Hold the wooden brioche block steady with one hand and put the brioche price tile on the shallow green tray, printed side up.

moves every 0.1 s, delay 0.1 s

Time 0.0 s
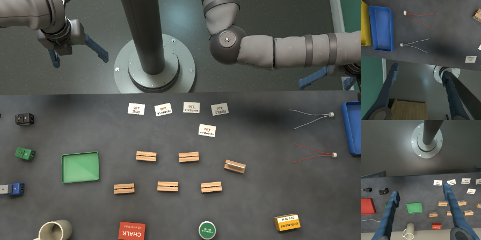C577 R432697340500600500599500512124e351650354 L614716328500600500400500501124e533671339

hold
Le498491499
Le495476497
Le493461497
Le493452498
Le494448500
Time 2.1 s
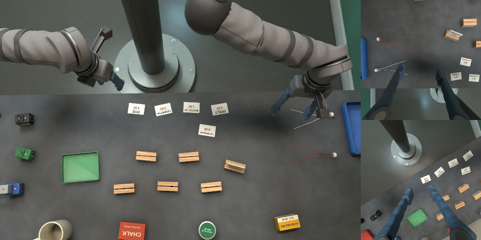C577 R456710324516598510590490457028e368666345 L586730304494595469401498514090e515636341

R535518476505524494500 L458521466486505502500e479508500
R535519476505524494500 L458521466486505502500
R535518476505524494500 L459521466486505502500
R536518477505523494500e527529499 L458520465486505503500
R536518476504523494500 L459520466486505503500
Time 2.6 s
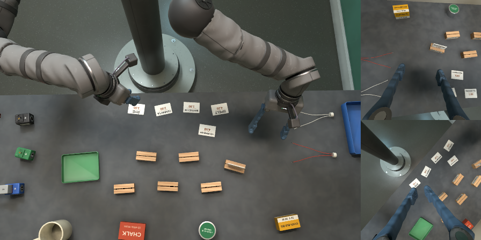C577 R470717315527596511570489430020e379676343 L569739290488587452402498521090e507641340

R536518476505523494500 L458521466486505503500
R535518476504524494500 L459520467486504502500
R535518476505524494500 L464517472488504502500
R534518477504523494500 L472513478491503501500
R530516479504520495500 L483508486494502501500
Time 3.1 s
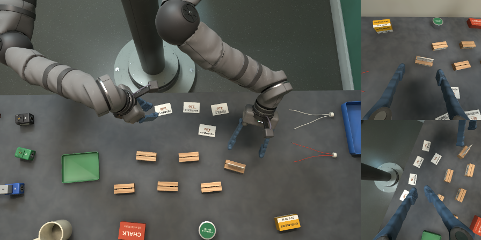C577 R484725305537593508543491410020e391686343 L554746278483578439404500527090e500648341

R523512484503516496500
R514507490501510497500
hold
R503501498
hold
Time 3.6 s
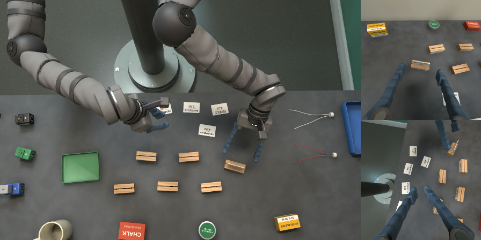C577 R489727302540591505532491406020e396689344 L553747277483576438404500527090e499650341

hold
hold
L499510495e504505499
L498520490e506513497
L496530485e507521497
L496532484
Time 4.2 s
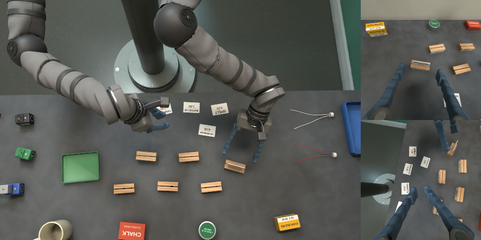C577 R489727302541591505532491406020e396690344 L553750275482577438404500527090e501653340

L496527487
L497519491
L499511495
hold
hold
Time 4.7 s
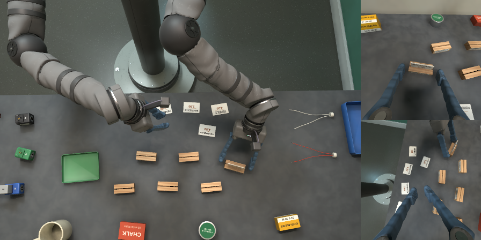C577 R489727302541591505532491406020e396690344 L551759271482577438404500527090e502659339

L500500500500500500468
hold
hold
hold
hold
hold
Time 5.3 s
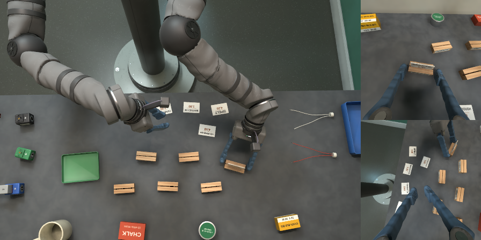C577 R489727302541591505532491406020e396690344 L551759271482577438404500527069e502659339

hold
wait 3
L494490504500499500500
R501501499501501500500 L486481509500498500500
R506503496501505499500e508507502 L473475517500496500500
R514507491502510498500 L462477524500494500500e460464515
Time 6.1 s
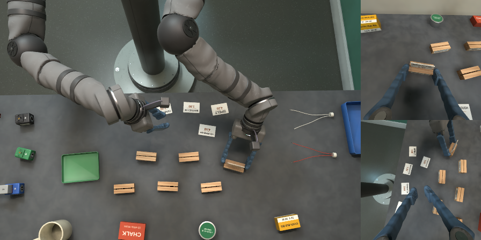C577 R489727302541591505532491406020e397690344 L549756272483576438403500526068e497655341

R523512484504515496500 L453485530500492500500e468449517
R528515480504519495500 L455492530500492500500e482446515
R522512484504515496500 L467498522e492461510
R513507491 L482500512e499479505
R505502496500504499500
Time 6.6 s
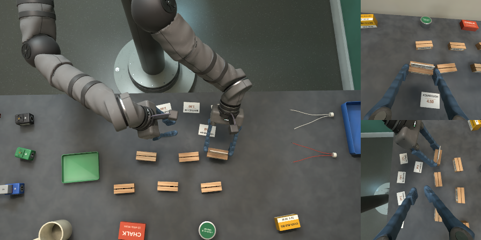C577 R498732296546589501512496401020e405694346 L533751283490576436401500516068e488639346

hold
hold
hold
R508503497500504500500e504498500 L499503502500504500500
R517506495501509499500e510498500 L499506504501508500500
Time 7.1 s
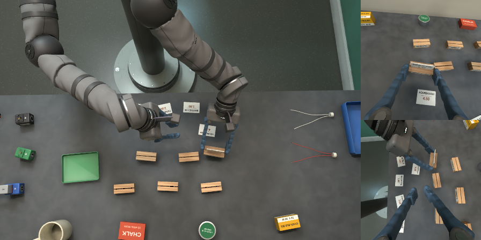C577 R499732295546589500510495401020e406695346 L532751283489576436401500517068e489639346

R529510491501515498500e519498501 L499510507501513500500
R537512489501519498500e525497501 L499512509500517500500
R541514487501522498500e529494501 L499514509500517500500
R543514487501523498500e532491501 L499516508500515500500
R543514486501524497500e534488502 L499516505500511500500
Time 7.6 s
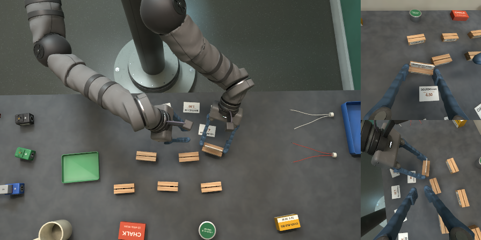C577 R511736292547588492487497401020e416692346 L532755286478577440406500535068e496642343

R542513486501523497500e536487503 L499514504
R536511488501520497500e532487503 L499509502
R528508491500515498500e526488503
R516505494500510499500e516492502
R508503497 L500501500
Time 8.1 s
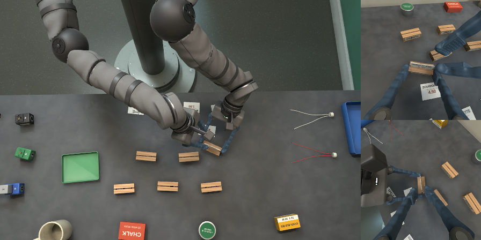C577 R526741287545587480460500408020e428687347 L531759287473577442409500542068e498645341

hold
hold
hold
R502511498
R504521496
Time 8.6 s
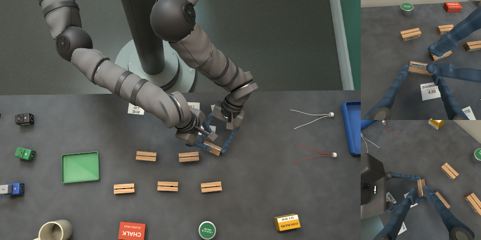C577 R527742286545587479458500409020e429687348 L531759287473577442409500542068e498645341

R507529496
R508529496
R507524497
R506518497
hold
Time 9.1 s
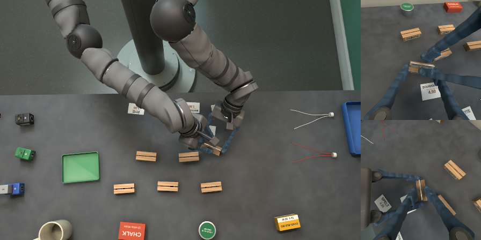C577 R530753285545587479458500409020e436690351 L531759287473577442409500542068e498645341

R502505499
hold
R500501500499500500480
hold
hold
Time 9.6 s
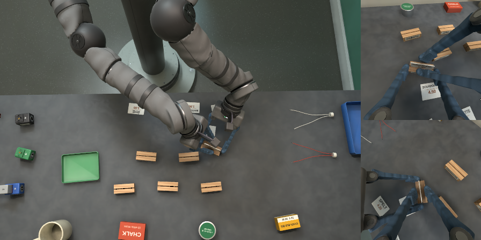C577 R530754285545587479458500409019e437690352 L531759287473577442409500542068e498645341

hold
hold
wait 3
R500497499
R499492499
R497483499501501500500
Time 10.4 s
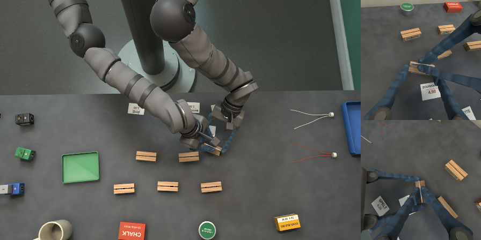C577 R530753285545587479458500409000e437690352 L531759287473577442409500542068e498645341

R492477499501501499500
R478478497503503497500
R462485495505505495500
R446494493508508493500
R438499492510509491500
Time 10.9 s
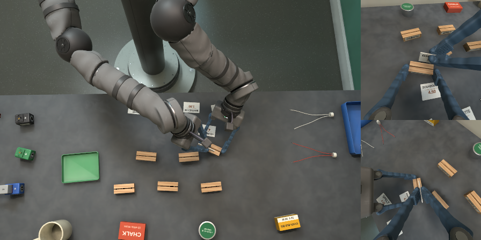C577 R520746283548585480453505412000e423691347 L531759287473577442409500542068e498645341

R434502492510509491500e434523499
R432503492510509491500
R432504491510510491500
R432504491510510491500
R432504491510510491500
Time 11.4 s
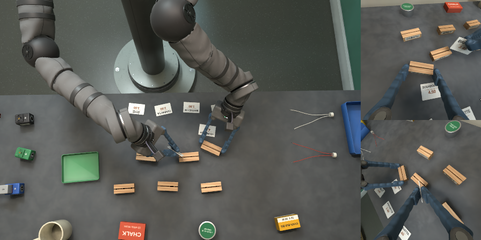C577 R490747279557581484442525422000e397699348 L532759287473577442409500542068e498645341

R432504491510510491500
R432504491510510491500
R432503490510510491500
R432503491510510491500e461509516
R432503490509510491500
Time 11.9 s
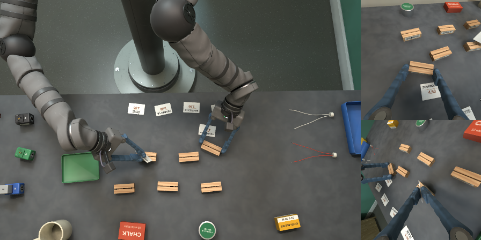C577 R463748275564575486436543436000e377703354 L532759287473577442409500542068e498645341

R433504491509510491500
R433504490509510491500
R432504491510510491500
R432503490510510491500
R432503490510510491500
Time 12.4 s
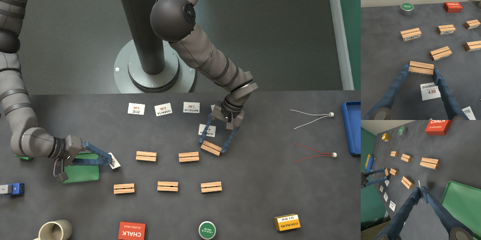C577 R438750272571569486435557450000e364704360 L532759287473577442409500542068e498645341

R434503491509509492500
R444503492508508493500
R457502494506506495500
R474501496
R487500498501502499500
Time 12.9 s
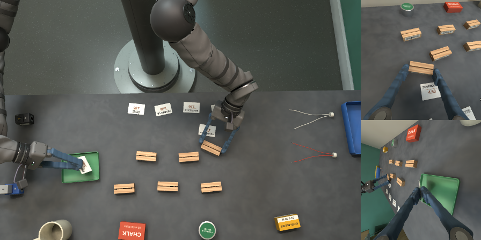C577 R417751269576564486436568463000e359702361 L532759287473577442409500542068e498645341

hold
hold
hold
R500508500
R500516499
R501519499
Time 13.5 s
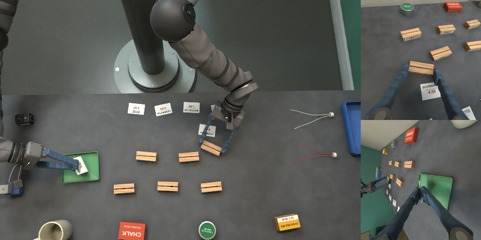C577 R415752269576563485436568464000e359702361 L532759287473577442409500542068e498645341

R501516499500500500510
R500510500500500500507
hold
hold
hold
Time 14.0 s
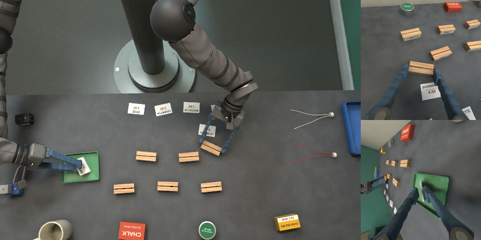C577 R416757268576563485437568464013e361703361 L532759287473577442409500542068e498645341

hold
R498500499
R495499497
R492497495
R489494493
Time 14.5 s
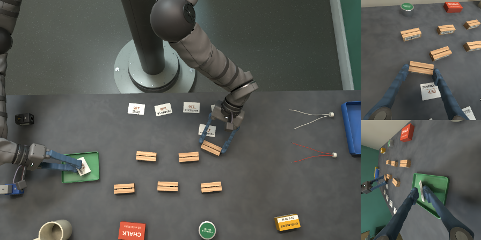C577 R415757268576563485436568464013e361702360 L532759287473577442409500542068e498645341

R486488492
R484479491 L501500499
R484466491 L508497493500498500500
R486454492 L518493485500496500500
R489445494 L530491474500493500500
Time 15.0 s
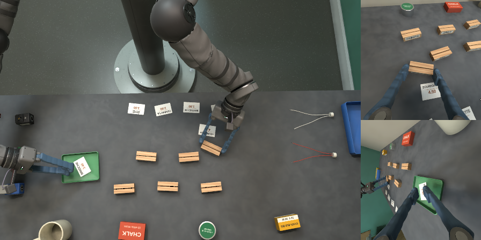C577 R409749265576563485437568464013e360696357 L533759286474577442409500541068e499645341

R491442496500500500537e487478498 L539492467500491500500
R493448497e490481498 L542497465500490500500
R495460497 L540503468500491499500e516521494
R497476499501500500500 L530506476499493499500e508523496
R499488499 L519507484499495499500
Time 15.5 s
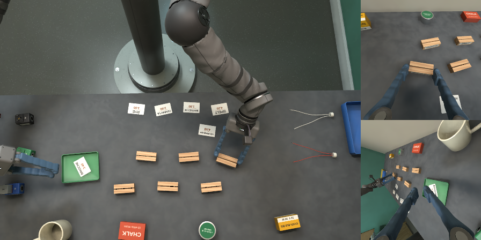C577 R406729263576563485436568464036e356689356 L548758274480577440405499530068e507650339

L510505491
R500499500
hold
hold
hold
